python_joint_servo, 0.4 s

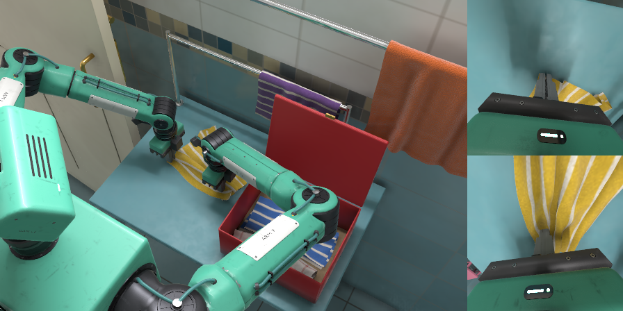R joints 73 14 -103 83 -104 72 -17, 565 -4 15, -2 0 -100, 100 -1 -2, 0. L joints 78 35 -110 91 79 -64 -30, 575 186 14, -2 0 -100, 100 0 -2, 2. Torso joints 689. Base. Camera -87 -480 1328, 48 31 -82, 53 -85 -1
right.servo_j([1.269, 0.252, -1.796, 1.440, -1.820, 1.253, -0.305])
right.gripper.move(0.000)
left.servo_j([1.355, 0.614, -1.914, 1.597, 1.377, -1.123, -0.518])
left.gripper.move(0.002)
torso.move(0.689)
base.move(0.000, 0.000, 0.000)

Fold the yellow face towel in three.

right.servo_j([1.274, 0.259, -1.791, 1.453, -1.820, 1.252, -0.301])
right.gripper.move(0.015)
left.servo_j([1.352, 0.613, -1.916, 1.592, 1.375, -1.122, -0.519])
left.gripper.move(0.000)
